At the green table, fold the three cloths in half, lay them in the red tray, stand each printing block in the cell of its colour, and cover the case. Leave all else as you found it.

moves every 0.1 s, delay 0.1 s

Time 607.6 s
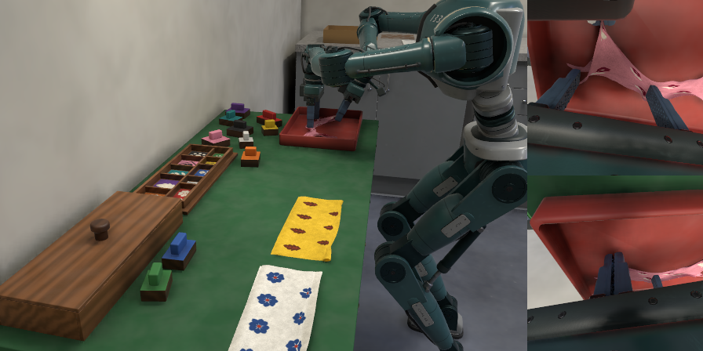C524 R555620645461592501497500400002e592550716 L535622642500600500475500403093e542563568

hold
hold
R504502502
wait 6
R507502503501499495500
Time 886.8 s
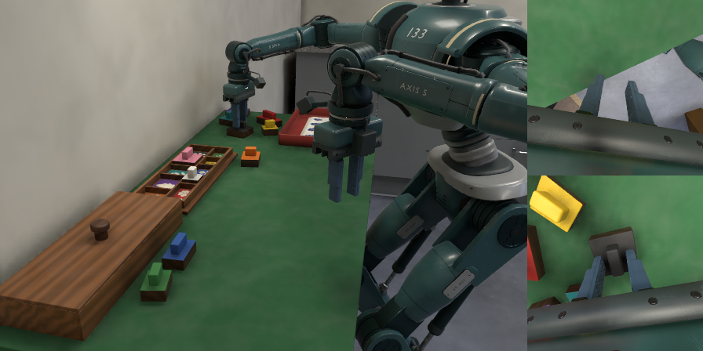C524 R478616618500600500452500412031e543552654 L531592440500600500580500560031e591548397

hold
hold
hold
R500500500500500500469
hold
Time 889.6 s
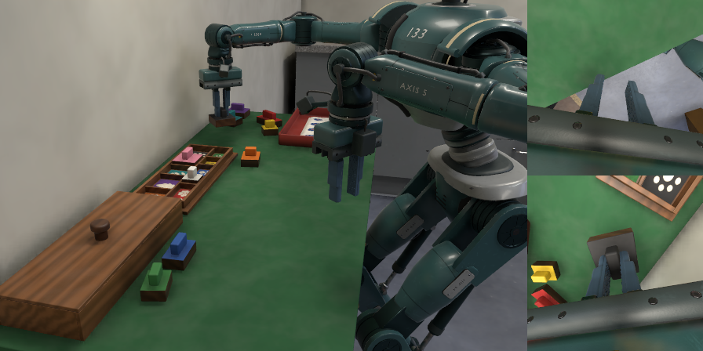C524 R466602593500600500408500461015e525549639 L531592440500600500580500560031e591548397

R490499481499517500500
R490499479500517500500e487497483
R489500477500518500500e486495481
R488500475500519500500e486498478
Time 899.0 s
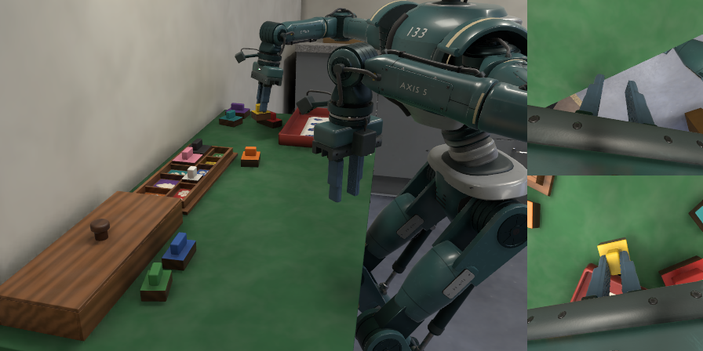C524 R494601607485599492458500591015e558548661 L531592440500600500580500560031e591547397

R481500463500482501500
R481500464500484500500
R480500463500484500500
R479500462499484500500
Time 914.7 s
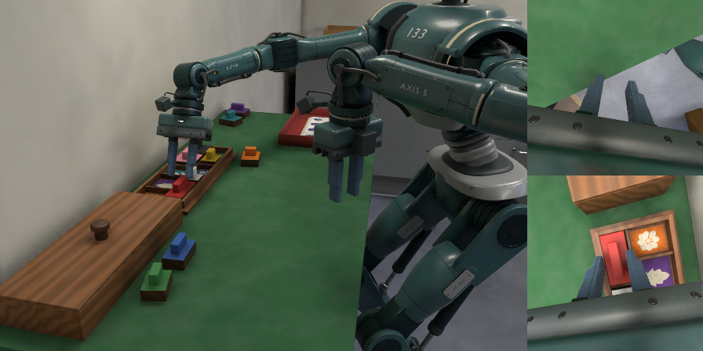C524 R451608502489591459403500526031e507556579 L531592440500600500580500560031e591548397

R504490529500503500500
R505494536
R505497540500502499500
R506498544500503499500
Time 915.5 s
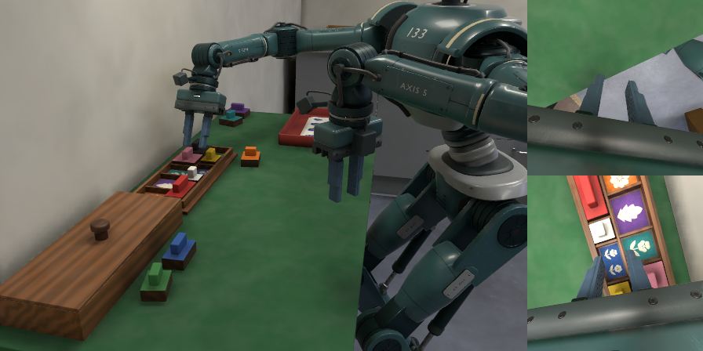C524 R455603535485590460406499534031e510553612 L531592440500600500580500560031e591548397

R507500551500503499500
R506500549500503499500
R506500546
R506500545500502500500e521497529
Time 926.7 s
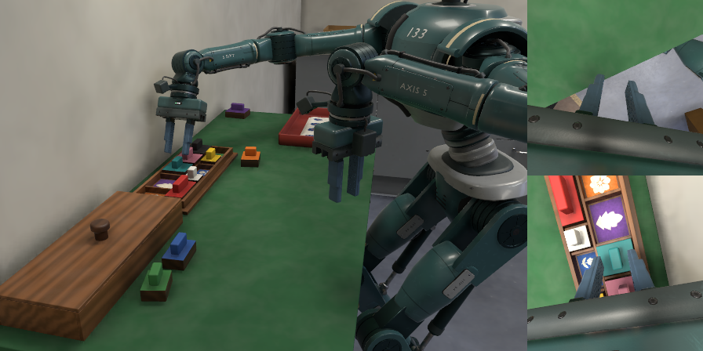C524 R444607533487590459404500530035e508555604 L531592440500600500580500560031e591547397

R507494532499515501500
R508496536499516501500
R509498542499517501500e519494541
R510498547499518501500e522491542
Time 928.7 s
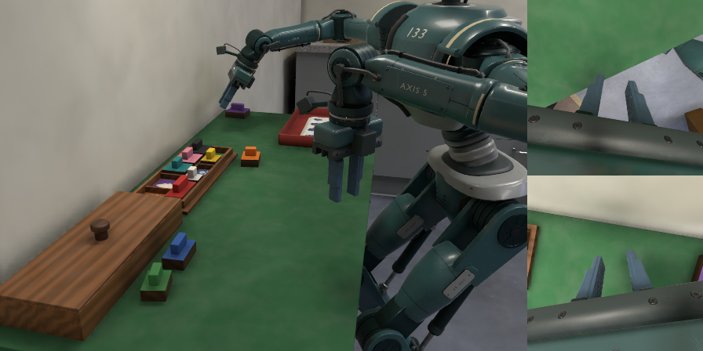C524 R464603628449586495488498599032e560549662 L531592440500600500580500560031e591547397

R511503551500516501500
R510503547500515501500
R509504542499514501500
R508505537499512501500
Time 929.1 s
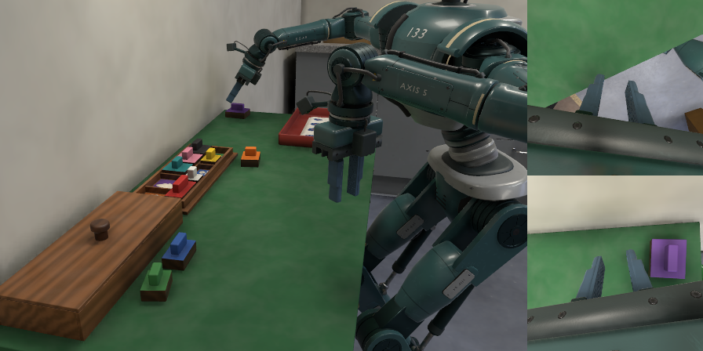C524 R469604649447585507511499599032e570547664 L531592440500600500580500560031e591547397

R507505532500510501500
R506506527500509501500
R505509523500508500500
R504510519500506500500
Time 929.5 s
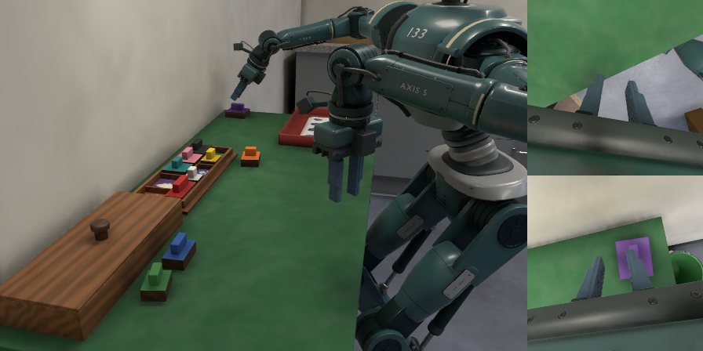C524 R472606663448584514527500596032e574547665 L531592440500600500580500560031e591547397

R502508511
R501503504
hold
hold
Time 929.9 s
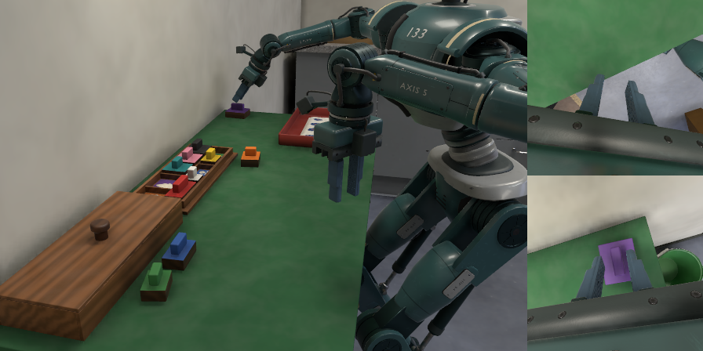C524 R473609668449584517532500595032e574547665 L531592440500600500580500560031e591547397

R500505500
R499510500
R499513500
R499513500
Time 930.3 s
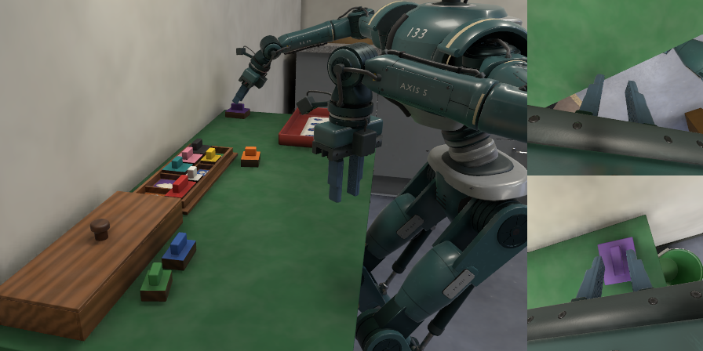C524 R473611668449584517532500595032e574547665 L531592440500600500580500560031e591547397

R500513501
R500511501
R500507500
hold
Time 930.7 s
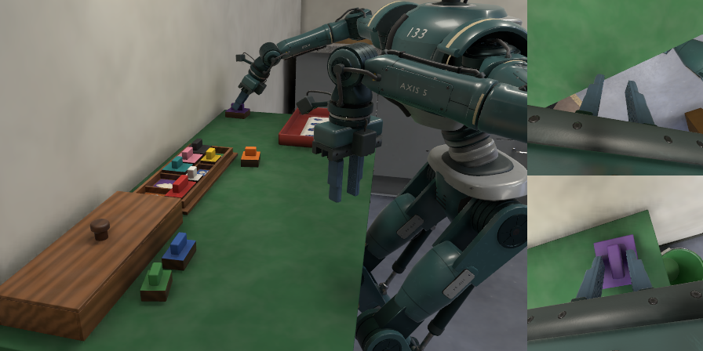C524 R473616669449584517532500595032e572547665 L531592440500600500580500560031e591547397

hold
hold
R500500500500500500468
hold
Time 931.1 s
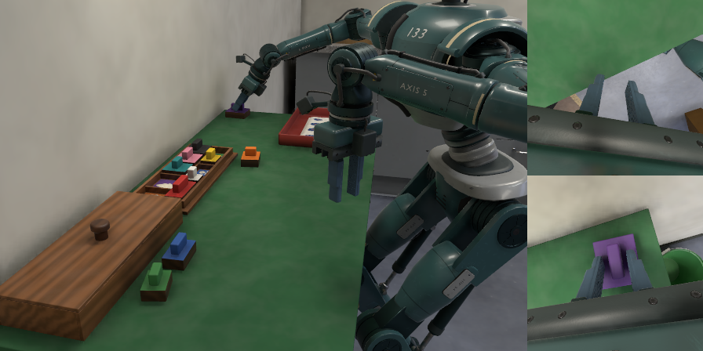C524 R473617668448584517532500595030e572548665 L531592440500600500580500560031e591547397

hold
hold
hold
hold
R500492499
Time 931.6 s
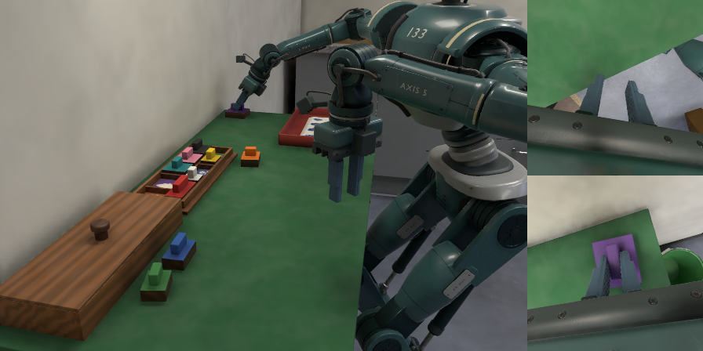C524 R473617669449584517532500595015e572548665 L531592440500600500580500560031e591547397

R501483499
R500475497500499500500
R499473495500497500500
R498475491500494500500
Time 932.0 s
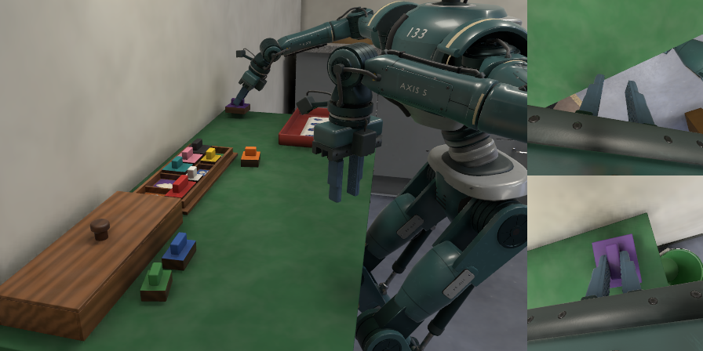C524 R473611668448584517531500595015e574547665 L531592440500600500580500560031e591547397

R497477488500491500500
R496482485500488500500
R496488482500485500500
R495493478500483501500
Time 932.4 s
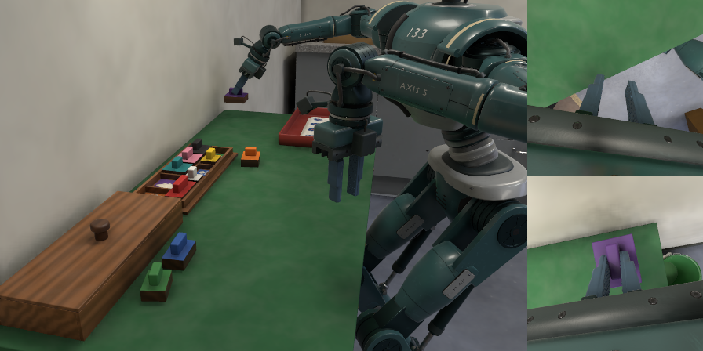C524 R472602663447584510519500598015e575546665 L531592440500600500580500560031e591547397

R494496473500482501500
R493498468500484500500
R492499464500486500500
R491500460500487500500
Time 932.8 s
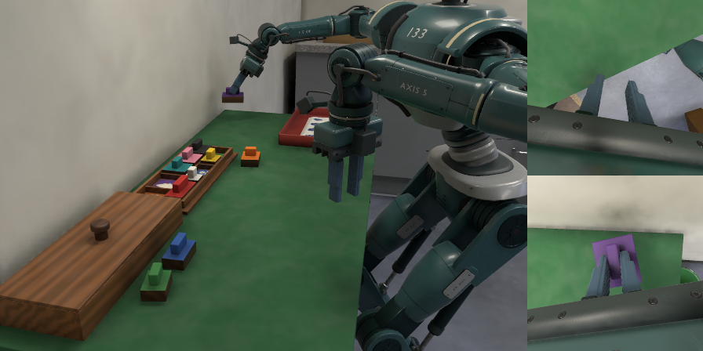C524 R469600652446584497495500600015e573546665 L531592441500600500580500560031e591547397

R490500457500487500500
R490500454500487500500
R490500452500487500500e477501495 Le500500499
R489499452499488500500e475500494
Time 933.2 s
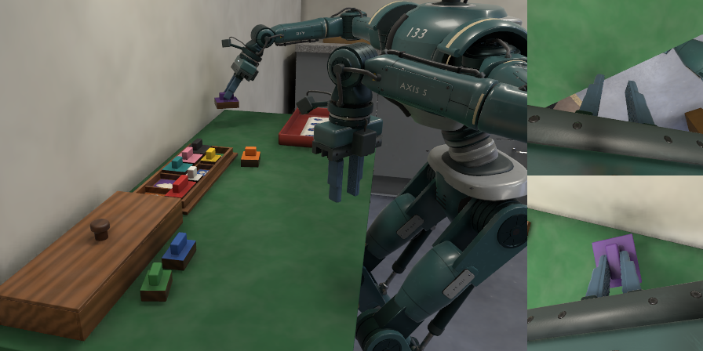C524 R465600634447584487476500597015e566548663 L531592440500600500580500560031e591547397

R489499452499488500500e474501493
R490500453500488500500e473502491
R490499453500489501500e472500489
R490499453500490500500e471500487
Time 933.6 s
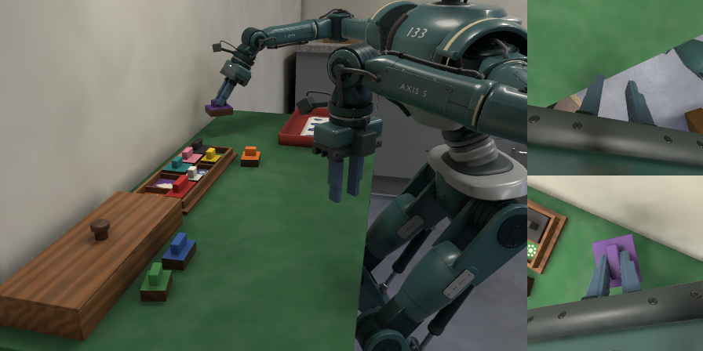C524 R461600614451584478459500591015e555548660 L531592441500600500580500560031e591548397

R489500453500490500500
R489500453500489500500
R489500452500489500500
R489499450500489500500
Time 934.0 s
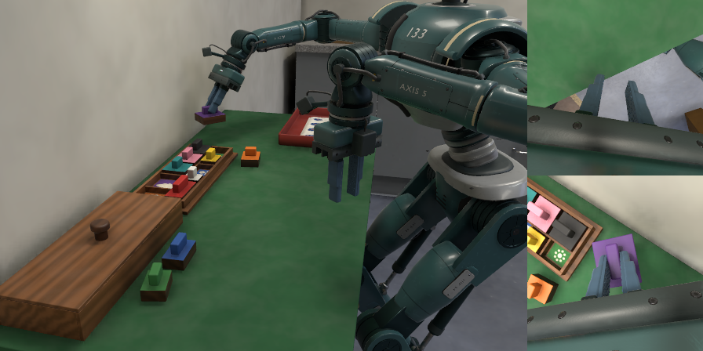C524 R456599594454584471446500584015e542549654 L531592440500600500580500560031e591548397

R489499448499489501500
R488499445499488501500
R488500444500487500500
R488500444500487500500
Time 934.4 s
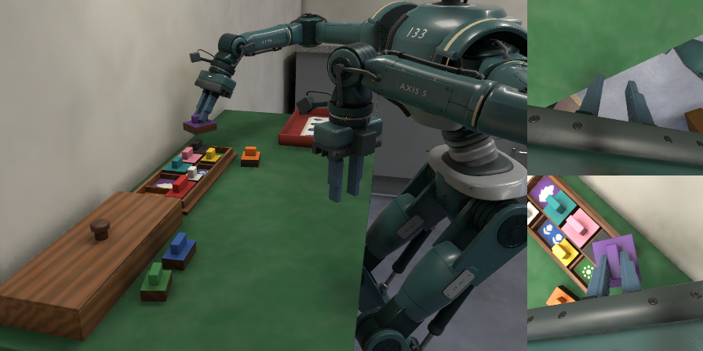C524 R451599572460584463432500574015e529551643 L531592441500600500580500560031e591548397

R488499444500487501500e471500462
R488499445500487501500 Le501498499
R488499447500487500500
R489499451500488500500
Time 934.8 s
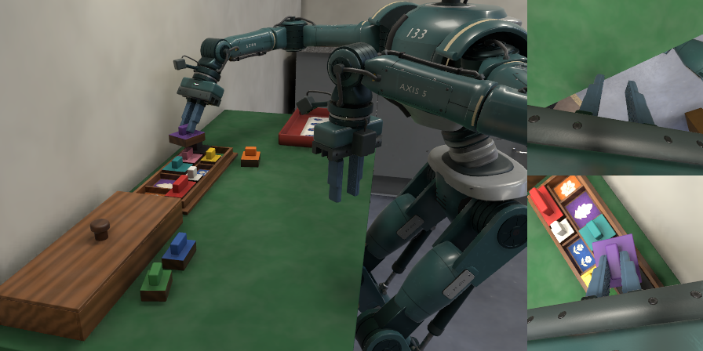C524 R447599551467584457421500561015e516551626 L531592441500600500580500560031e591548397

R490500455500488501500
R491499461499488501500
R492500465499488500500
R493502469500488500500
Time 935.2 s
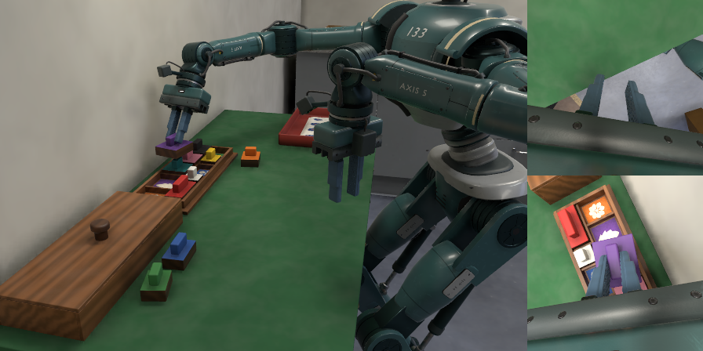C524 R442599529476584451410500543015e509553609 L531592440500600500580500560031e591548397

R494505474500488501500
R495508481500491501500
R497511488500494500500
R499516492500497500500
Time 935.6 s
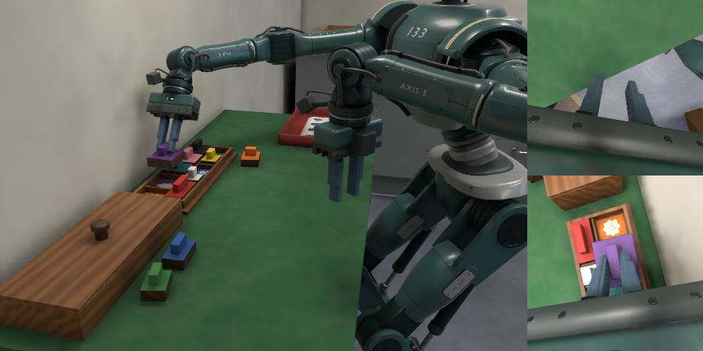C524 R440601518485584447404500528015e507555594 L531592440500600500580500560031e591548397

R499520495
R499514498
hold
R500500501
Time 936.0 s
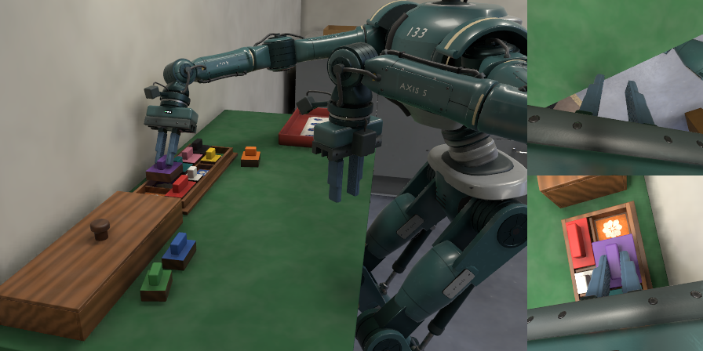C524 R439608515486584447403500525015e507558590 L531592440500600500580500560031e591548397

hold
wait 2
R500501500
R500503501
R501505501
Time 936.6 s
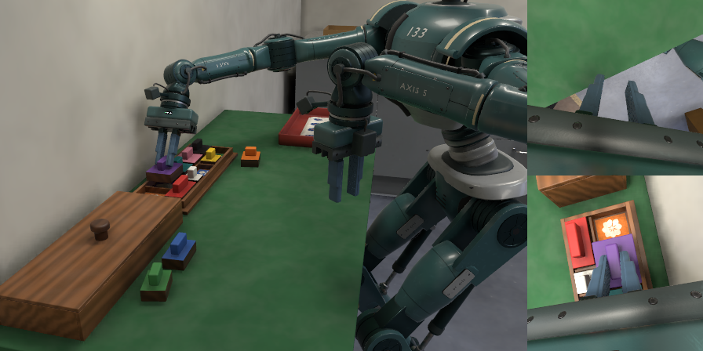C524 R439608516486584447403500525015e507558590 L531592440500600500580500560031e591548397

R500506501
R500506500
R500506499
R500506500
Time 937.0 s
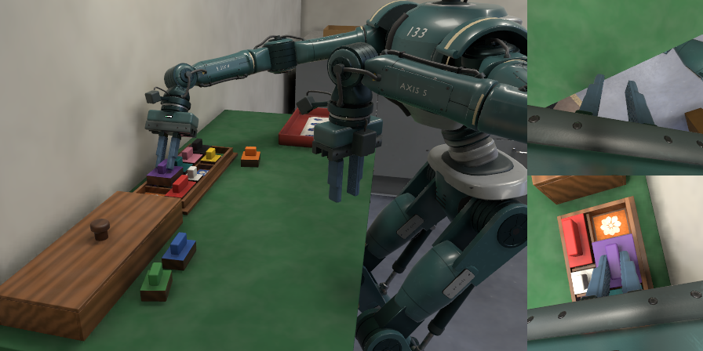C524 R439611516486584447403500525015e507559590 L531592440500600500580500560031e591548397

R500507500
R500506500
R500504500
R500502500
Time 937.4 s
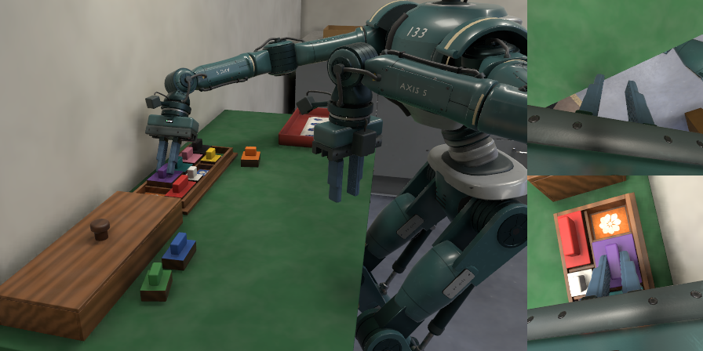C524 R439613516486584447403500525015e507561589 L531592440500600500580500560031e591548397

hold
hold
hold
R500500500500500500516
hold
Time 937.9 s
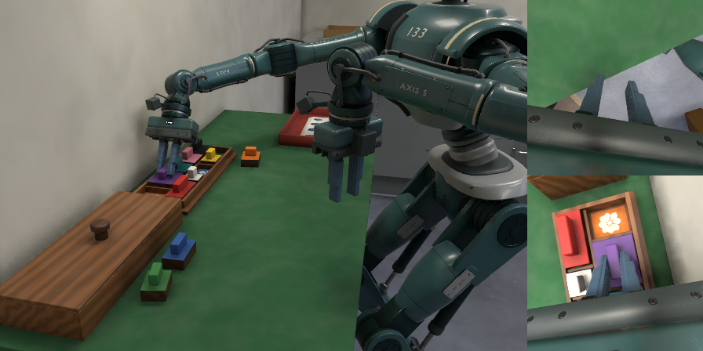C524 R439614516486584447403500525015e507561589 L531592440500600500580500560031e591548397

hold
hold
hold
hold
R500490500
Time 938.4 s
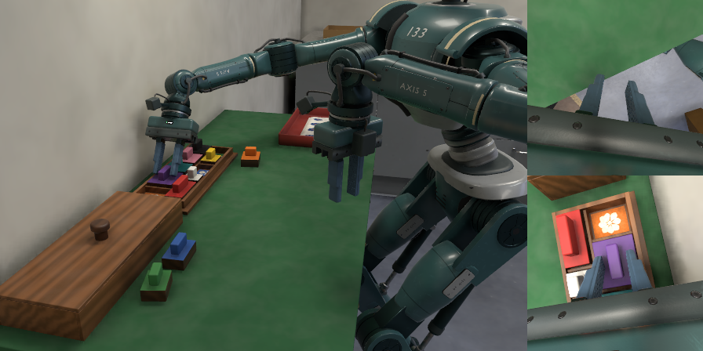C524 R439614516486584447403500525031e507561589 L531592440500600500580500560031e591548397

R501479501
R504472506
R508473513501500500500
R515476522503500499500
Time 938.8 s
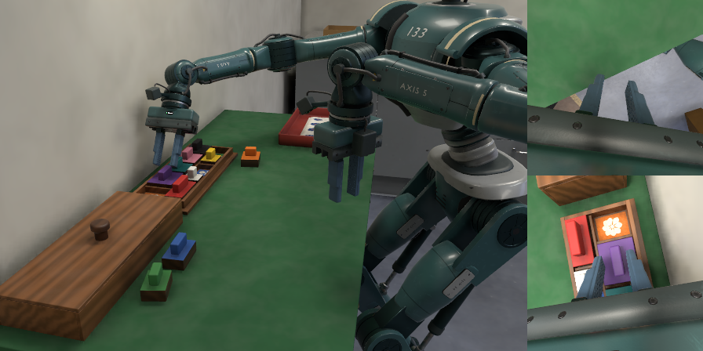C524 R440607517486584447403500526031e507558592 L531592440500600500580500560031e591548397

R522481529505500498500
R528486536507499498500
R532488540509499497500
R536491543510500497500
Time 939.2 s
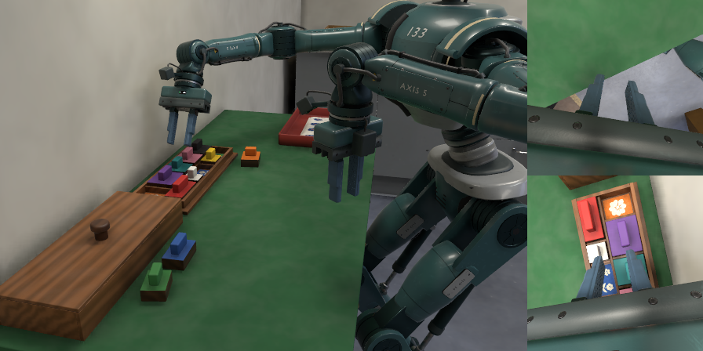C524 R448598528487587453403499525031e509552607 L531592440500600500580500560031e591548397

R538492544510500497500
R538495543509499497500
R536496541509499497500
R533497539509500497500
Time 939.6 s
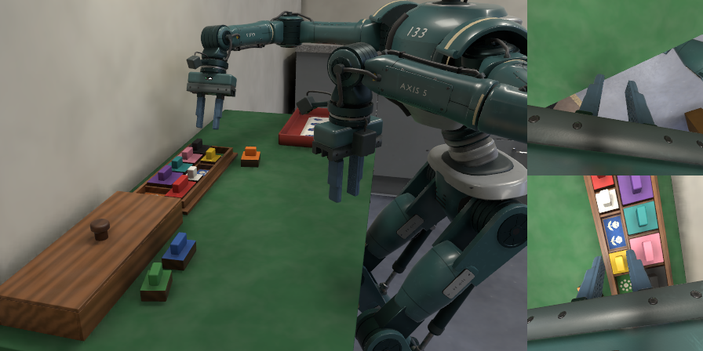C524 R463595546490593465403499525031e515547624 L531592440500600500580500560031e591548397

R531497537509500497500
R531498537508500497500
R532498538507499497500
R534498540507499497500e527495529
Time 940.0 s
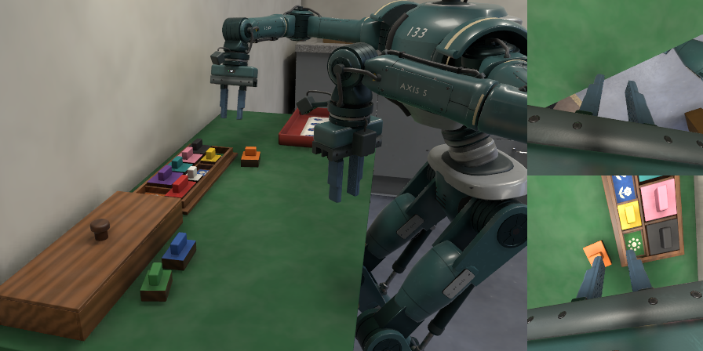C524 R475594560492597475403499525031e523544637 L531592440500600500580500560031e591548397

R535498542507500497500e529494527
R535498543507500497500
R536498544507500497500
R535498542507500498500
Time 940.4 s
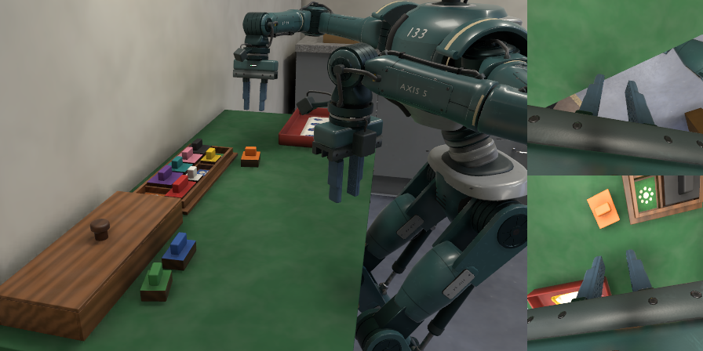C524 R491593579496599486403500525031e536543649 L531592440500600500580500560031e591548397

R532499539507500498500
R528499535506500498500
R524499530505499498500
R520500525504499498500
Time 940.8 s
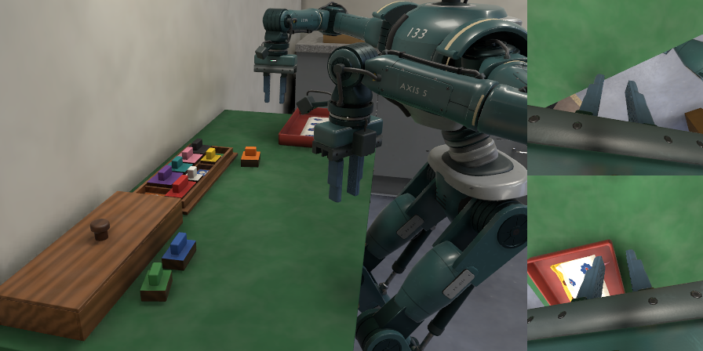C524 R505592596498600495403499525031e551544658 L531592440500600500580500560031e591548397

R516500519504500499500
R509500511
R503500504
R500500501500500499500
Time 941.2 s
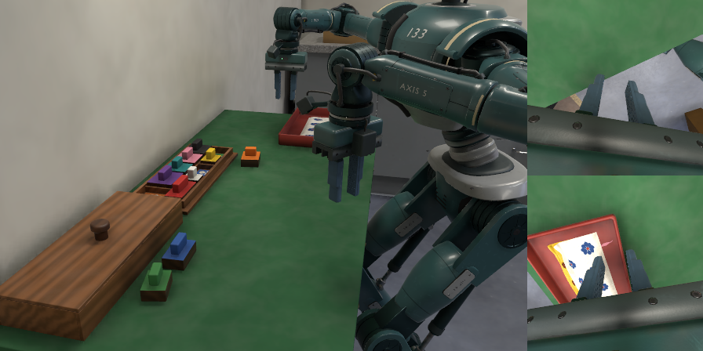C524 R511592604499600500403499525031e559545662 L531592440500600500580500560031e591548397

hold
hold
hold
B500502494
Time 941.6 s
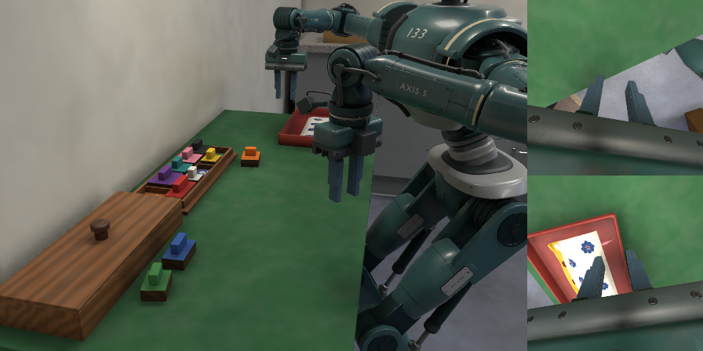C524 R511592604500600500403500525031e559545662 L531592440500600500580500560031e591548397

B499504483
B499507470
B499511458
B499514448
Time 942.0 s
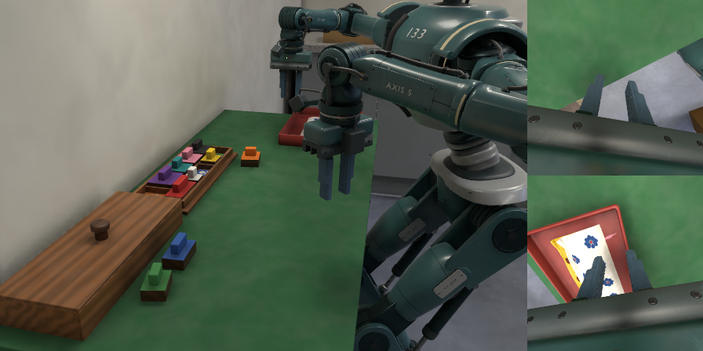C524 R516592607500600500405500531031e565545662 L526592443500600500583500555031e585548396

R500500499 B498516440
B498517432
B498519426
B499520421
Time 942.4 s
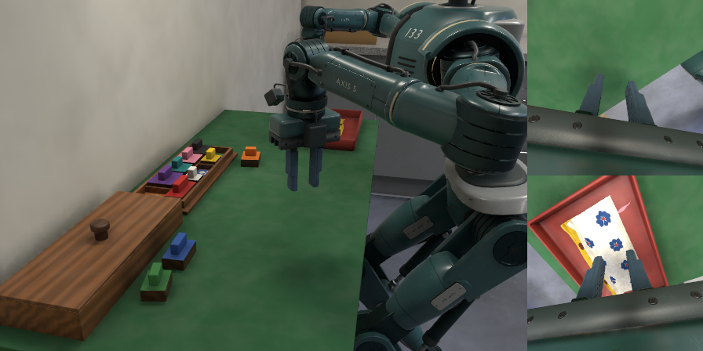C524 R533592615500600500412500548031e589545660 L512592452500600500592500539031e564548395

B499520421
B498520420
B498520423
B498519427
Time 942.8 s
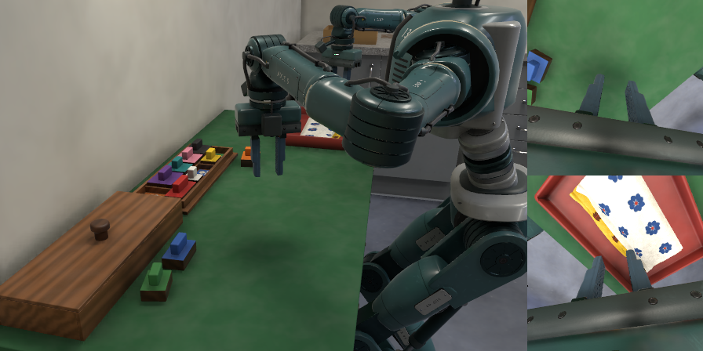C524 R555592621500600500426500567031e620545651 L497592467500600500599500517031e534548399

B499517433
B499515441
B499513450
B498510461
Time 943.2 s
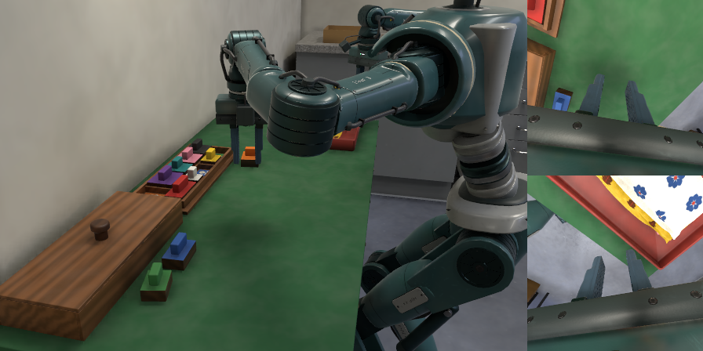C524 R574592621500600500439500580031e645545638 L488592481500600500600500498031e510548408

B499507473
B499503486
hold
hold
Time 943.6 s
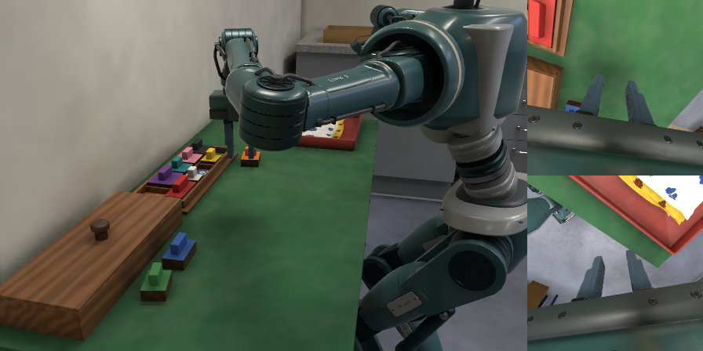C524 R581592620500600500445500584031e654545631 L485592486500600500600500491031e500548414

hold
hold
hold
L495500491499500500500
